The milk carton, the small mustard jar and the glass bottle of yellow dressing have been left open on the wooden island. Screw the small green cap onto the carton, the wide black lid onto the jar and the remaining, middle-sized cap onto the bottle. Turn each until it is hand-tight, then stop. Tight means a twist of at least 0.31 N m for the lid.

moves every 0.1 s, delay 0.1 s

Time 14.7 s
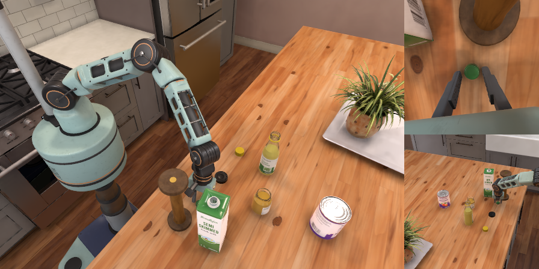C544 R495714374491597478408500539037e456603452

hold
R499500500500500500462
hold
hold
R500499500
hold
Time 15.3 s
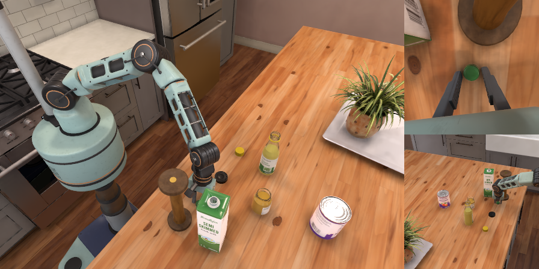C544 R495715374491597478408500539029e456604452

hold
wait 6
R500496508
R501493519e499494517
R502493533e498491528
R502496543e498492534
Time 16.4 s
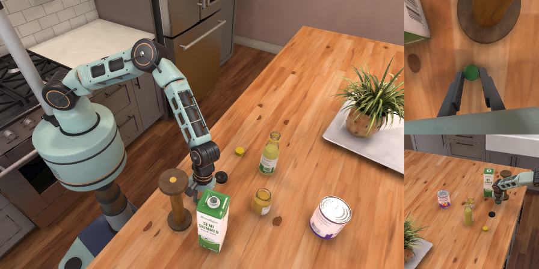C544 R495714376491597478408500539028e455603453

R502502538
R501506527500501500510
R500506514500501500509
hold
hold
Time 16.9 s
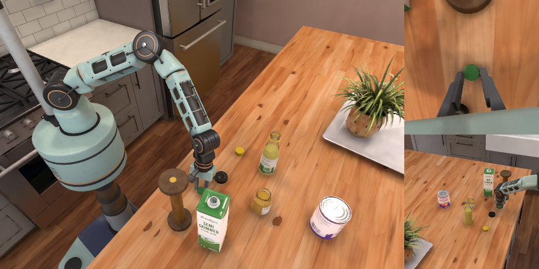C544 R496714389491597477408500540038e455601464

hold
hold
R500499500503500499500
R500499501505500498500
R500498501509500496500
R500499501511500495500
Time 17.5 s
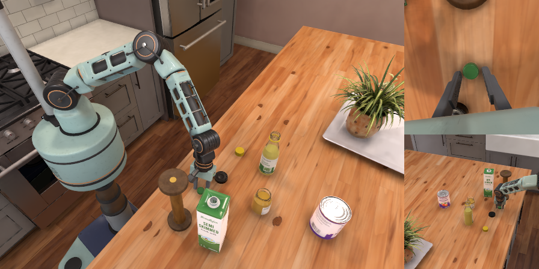C544 R496714389492598480408500540037e454600461

R501500502512500495500
R501501502512500495500
R501502502511500495500
R501501501510500496500
hold
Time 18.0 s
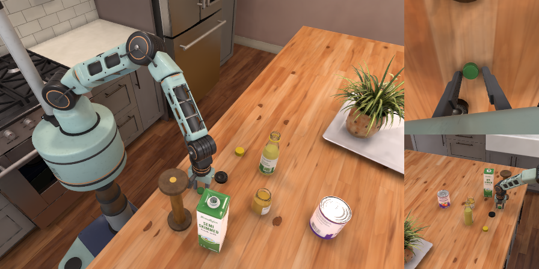C544 R496715390498600495408500540037e452596450

hold
hold
R500500501501500499463
R499500500
R499500500500500500500
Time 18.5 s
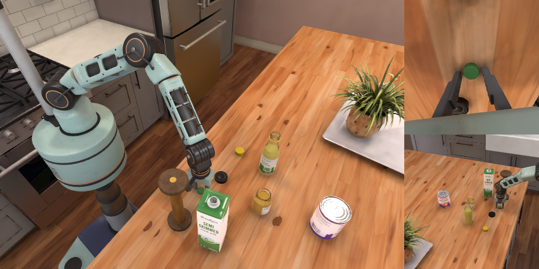C544 R497715390500600500408500540037e451595448

hold
hold
hold
hold
hold
hold
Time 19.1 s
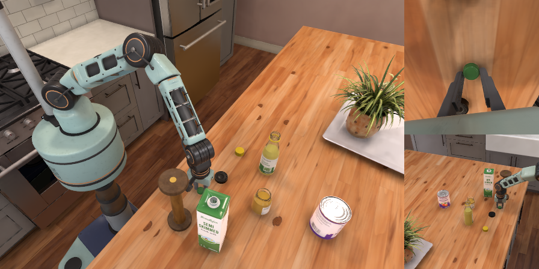C544 R496715390500600500408500540028e451595448

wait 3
R500490500
R499477500500498500500
R500456500500489500500
R499440500500477500500
R500434499500458500500
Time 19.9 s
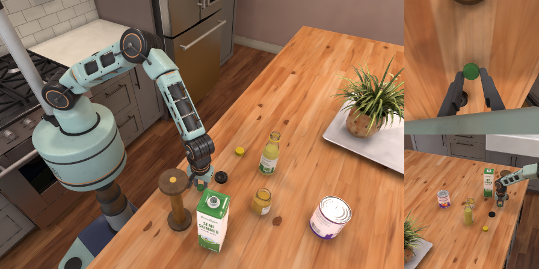C544 R496705390500600500405500531028e448589449

R499436499500443500500
R499441499500431500500
R500445500500427500500
R499447499500425500500
R500449499500424500500
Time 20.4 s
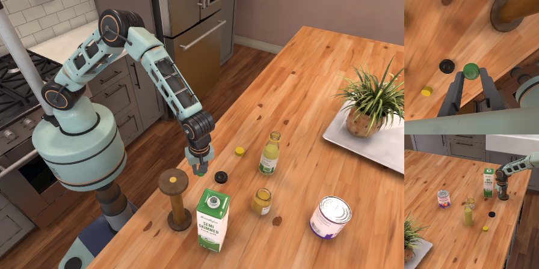C544 R496681390500600500415500448028e436574445

R500450497500424501500
R501450493500424501500
R502452487500424500500
R503454481500424500500
R504458474500424500500
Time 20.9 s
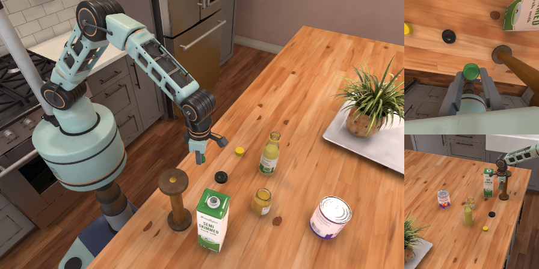C544 R497664388500600500491500400028e428567440

R505463468500424500500
R507469463500424500500
R507474458500424500500
R508479454500424500500
R508482451500425500500
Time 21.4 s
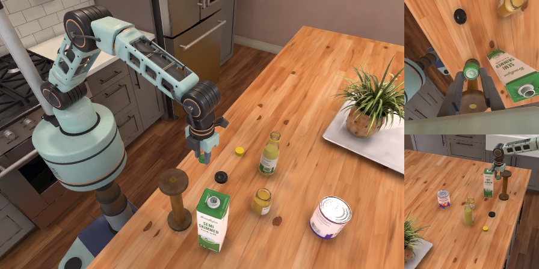C544 R499651375500600500580500440028e423568428

R509483447500429500500
R510483443500437500500
R508485448500454500500
R507489458500472500500
R504494474
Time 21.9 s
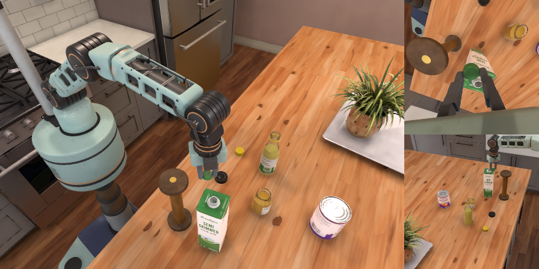C544 R503644353500600500597500524028e427584409

hold
hold
hold
R500500500500500500500
hold
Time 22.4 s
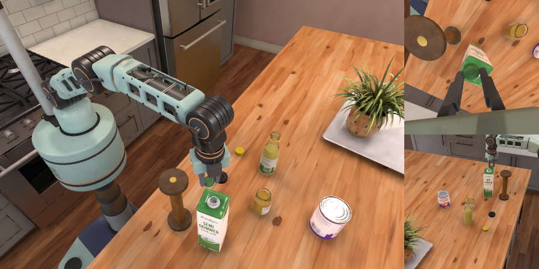C544 R504643350500600500596500528028e429588406

hold
hold
hold
hold
R503503493
R506508486
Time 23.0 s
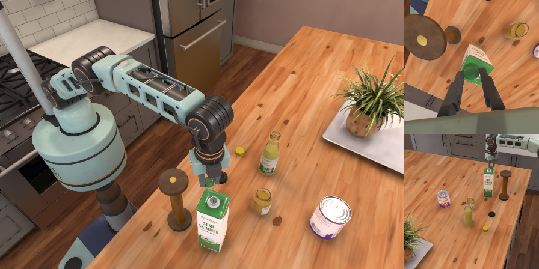C544 R504643349500600500596500528028e429589406

R509513479
R509516477
R506516483
R503514490
R501513496
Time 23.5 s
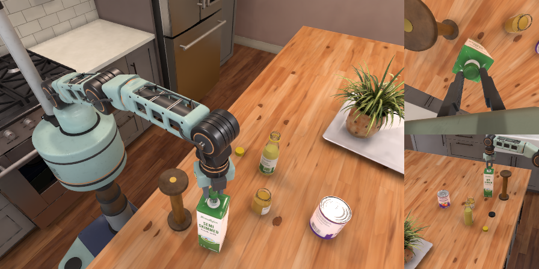C544 R507648342500600500596500528028e435605400

R501512499
R500513500
R500512500
hold
R500509500
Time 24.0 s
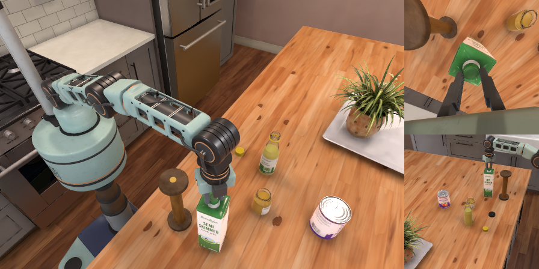C544 R507652342500600499596500528028e434603400

hold
hold
R500509500501505500500
R500508500501510500500
R500508500501515500500
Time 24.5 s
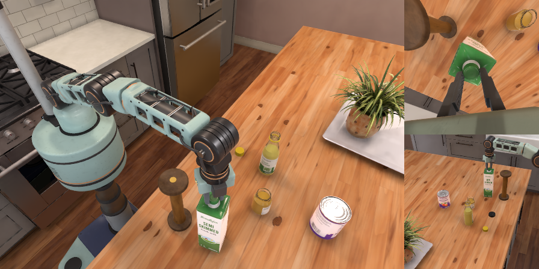C544 R507652342501600499596499526028e434602401

R499508500501517501500
R499508500501518501500
R499508500501517501500
hold
R500508500501507500500
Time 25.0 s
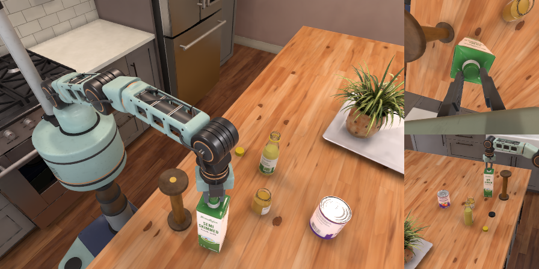C544 R507652342501600499600499505028e434602401

R500506500501503500500
hold
hold
R500505500500511500500
R499507500500524500500
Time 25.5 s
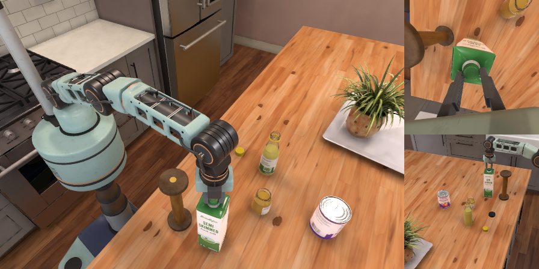C544 R507653342500600500600500501028e434602401

R499510500500541500500
R498512499501554500500
R498513499500564501500
R499513500501570501500
R499513501501574501500
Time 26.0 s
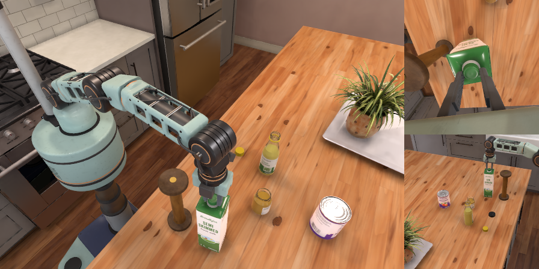C544 R506653342501600500582499443028e434600402

R499513501501576501500
R500513502501576501500
R500513502501576501500
R500513501501577501500
R500513501501577500500
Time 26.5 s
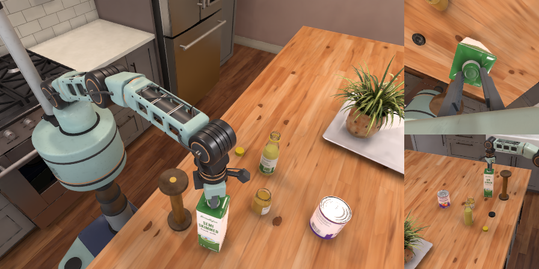C544 R506653342501600499496499400028e435599405

R501513501501577500500
R501513501501576500500
R502513501501576500500
R502513501501576500500
R502514500501577500500
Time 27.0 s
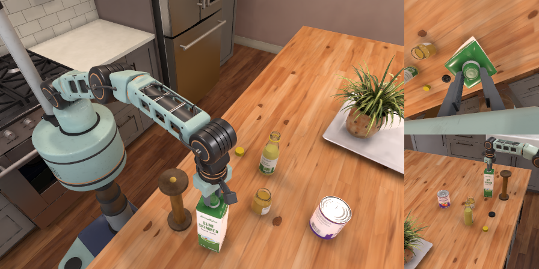C544 R506653343501600499413500451028e437599407

R502516500501577500500
R503518499502577500500
R503519499502577500500
R503520498502577500500
R503521498501575500500
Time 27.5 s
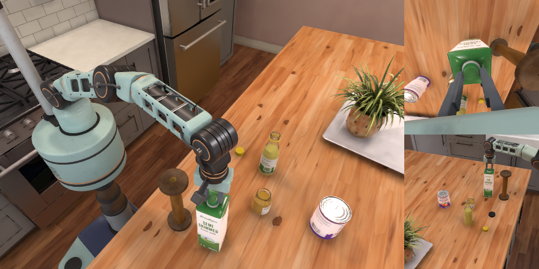C544 R507654343501600499413501549028e439601408

R502521498501570500500
R502521497501564500500
R502521497502555500500
R503521498502546500500
R502521498501537500500
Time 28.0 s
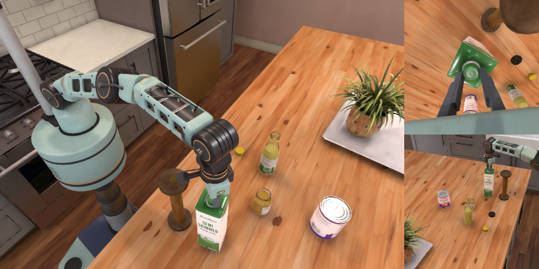C544 R507654343501600499482501598028e440603408

R502521498501531500500
R501521498501524500500
R503521499501519500500
R503521499501512500500
R504520499
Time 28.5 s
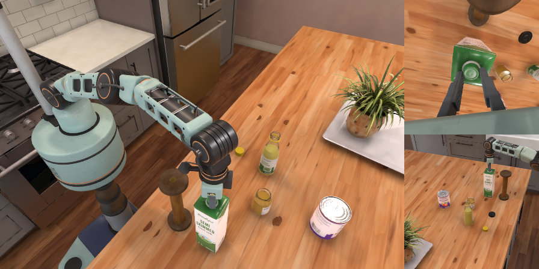C544 R506654342501600499517501598028e440603408

R504520499
hold
hold
R504523498501506500500
R504526498501511500500
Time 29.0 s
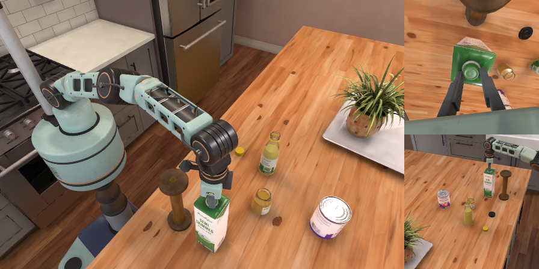C544 R506654343501600499521501598028e440603408

R504529498501515500500
R504532498501516501500
R503532497501513501500
hold
hold
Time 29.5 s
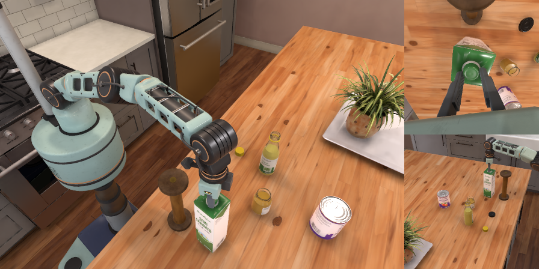C544 R507654343501600498535501594028e440603409

R503532497502503501500
hold
hold
R502521499
R501511500502501501500
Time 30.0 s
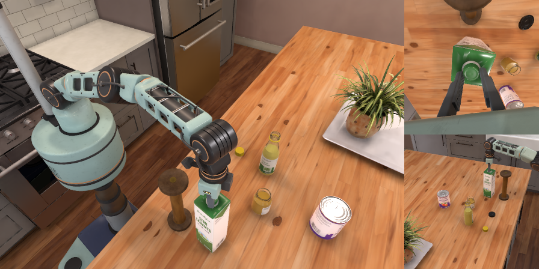C544 R507654343501600498536501593028e440603409

R500505501
R499501500501500501511
R498500500501500501500
R499500501
R499500501
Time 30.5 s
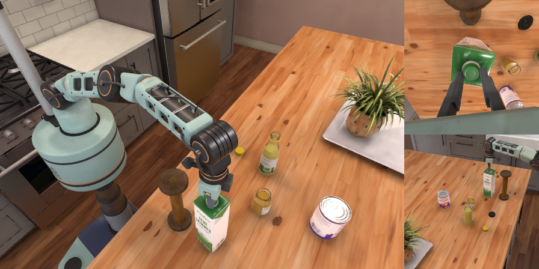C544 R506654343501600499536500593028e440602409

hold
hold
hold
hold
hold
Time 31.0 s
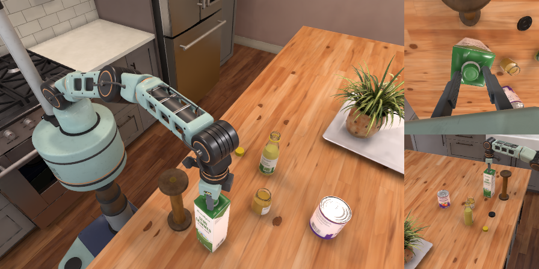C544 R507654343500600500537500593039e440602409

hold
hold
R498500498
hold
hold
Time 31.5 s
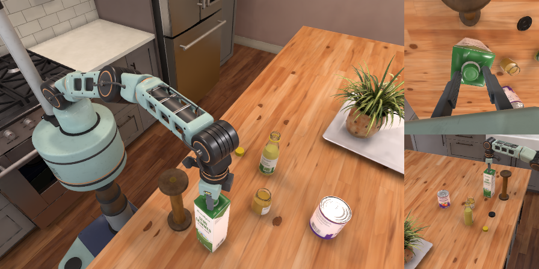C544 R506654343500600500537500593039e440602409

hold
hold
R500490500
R499479503500499500540
R499467516500494499540
R498461532499487499540
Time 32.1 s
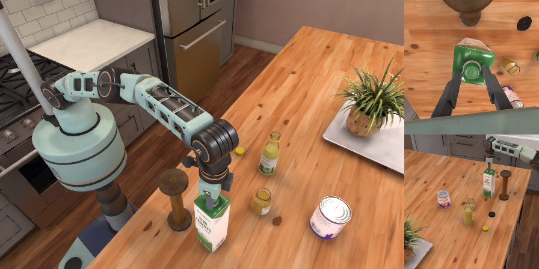C544 R506652343500600500536500593039e439602408

R498469549498474497540
R497481559497461497540e491435567
R498495562496449496529
R502503564494439496500
R514508561492433496500
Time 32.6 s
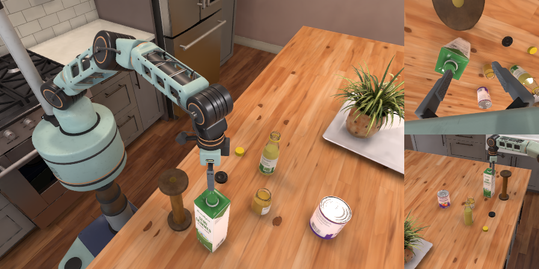C544 R506642362505600498493503600079e435578432

R530511554490429496500
R547511538489428497500
R560511518488427497500
R566513502486427498500
R567516492485428498500
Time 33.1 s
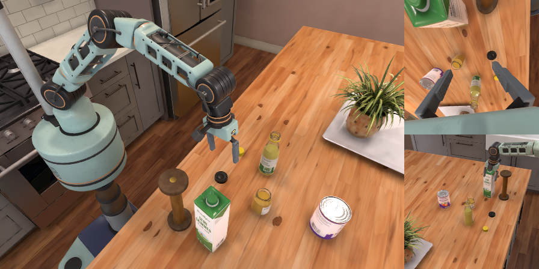C544 R520646379514599493415516551079e437577436

R564524488483428499500
R557535487482429499500
R546548488480429500500
R534558490479429500500
R522566493479435501500
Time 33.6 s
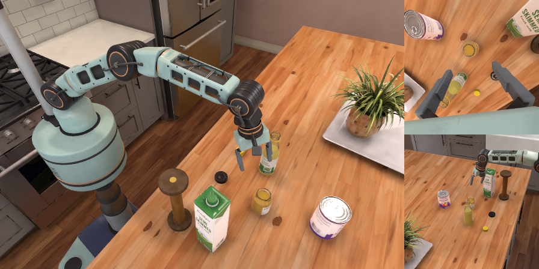C544 R542656375523597489408518464079e445594427

R513570496481445501500
R507566497486461501500
R503554498491476501500
R501536498496488500500
hold
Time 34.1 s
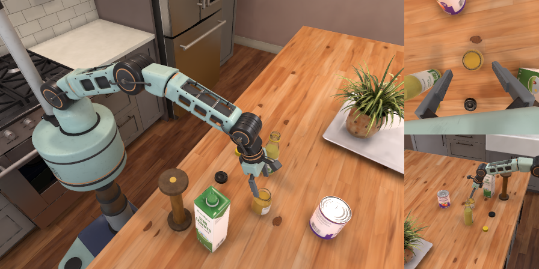C544 R548682373531594486455501410079e449604424

hold
hold
hold
hold
R500500500
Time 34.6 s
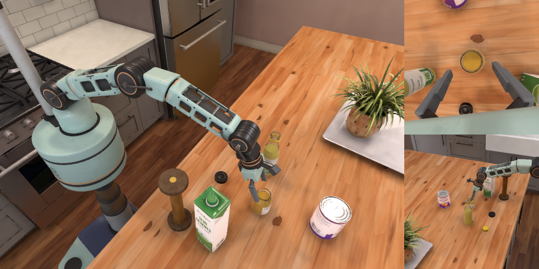C544 R548686373531594486458500409079e449604424

hold
hold
hold
hold
hold
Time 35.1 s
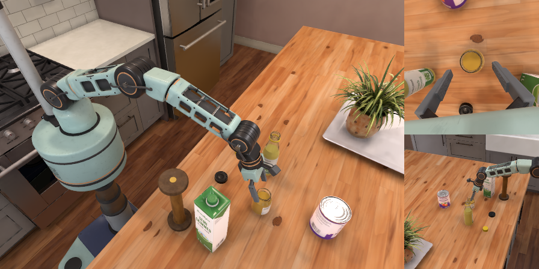C544 R548686373531594486457500409079e449604424

hold
R500499501
R501499502
hold
hold
hold
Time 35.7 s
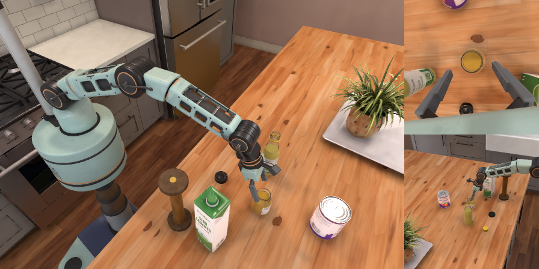C544 R549686373531594486458500409079e449604424

hold
R501507499
R502516498
R505530497
R508540496
R509543495
R509540495
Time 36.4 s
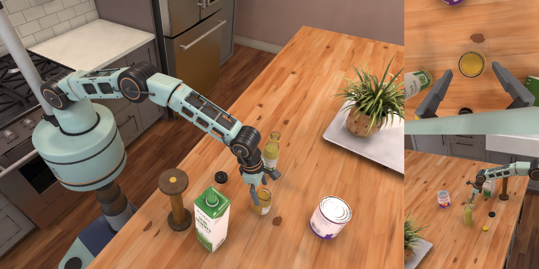C544 R550695373531594486458500409079e451613422

R508530496
R506521497
R503512497
R502506499499500500500
R501502501
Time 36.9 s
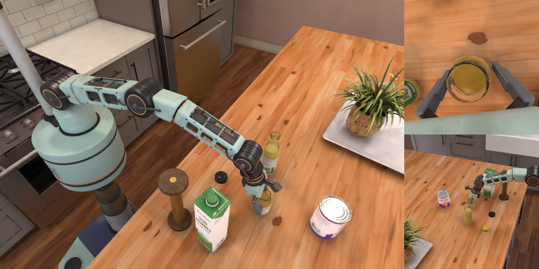C544 R553705371531594486457500410079e453623420

R500500501499500500460
R500499501500500500460
R500500501500500500460
R500500500
R499500498
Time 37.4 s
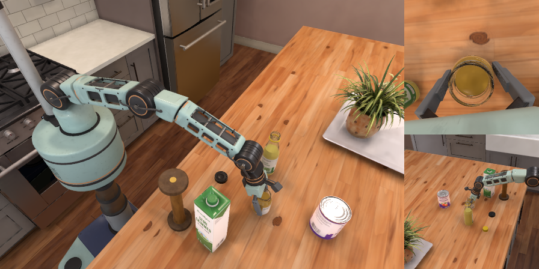C544 R553705371531594485457500409072e453623421

R499499498500500500460
R499499498500500500490
R499499499500500500490
R499499500500500500490
hold
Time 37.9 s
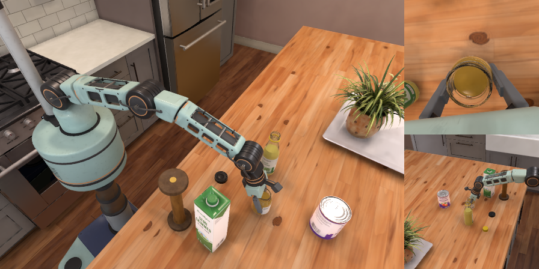C544 R553706371531594485457500409063e453623421

hold
hold
R500499500
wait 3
R496491501
R490483504
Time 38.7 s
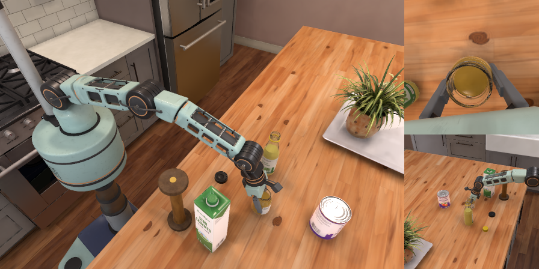C544 R553705371531594486457500409063e453623421

R477481509
R463484515
R456495518
R459505517
R469512513
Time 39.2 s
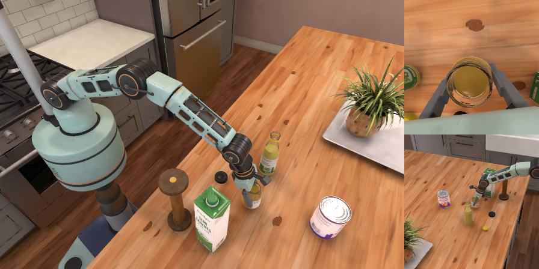C544 R541701376531594485457500409063e448602424

R482514508
R492511503
hold
hold
R499499499
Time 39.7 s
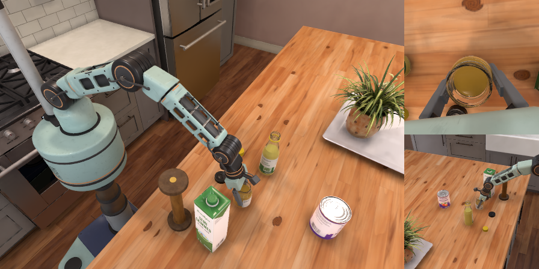C544 R537706378531594486458500409063e447599425

hold
hold
hold
hold
hold
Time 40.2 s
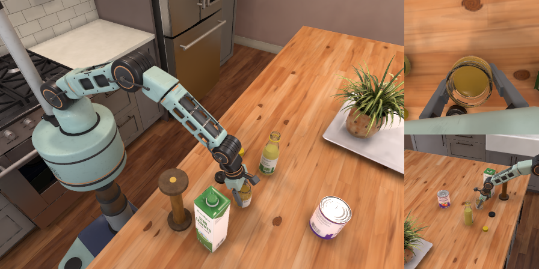C544 R537706378531594485458500409063e447599425

R499499499500500500517
R500499500
hold
hold
hold
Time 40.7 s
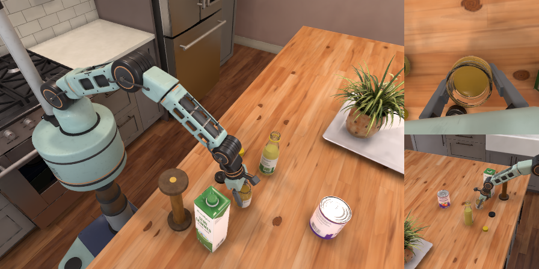C544 R537705378531594485458500409070e447600425

R499500500
hold
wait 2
R499490501
R497478501
R492459504
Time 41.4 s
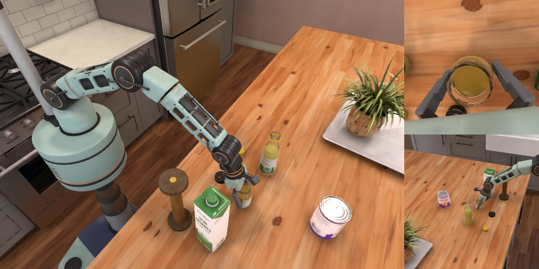C544 R537705378531594486458500409080e447598425

R484447507499497501483
R470452514497483506500
R457465522494465512500
R453484531492448518500
R457496539492438520500
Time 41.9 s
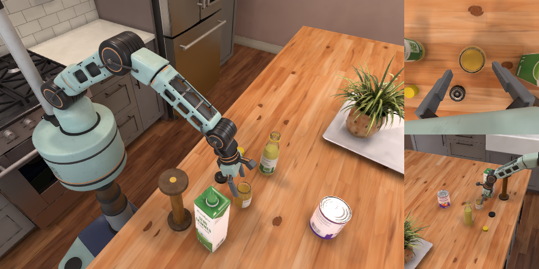C544 R527688383527595487477494403064e437582427

R470505547494432521500
R483512553496430520500
R492522547499432518500
R495532537501437516500
R497536523502453511500
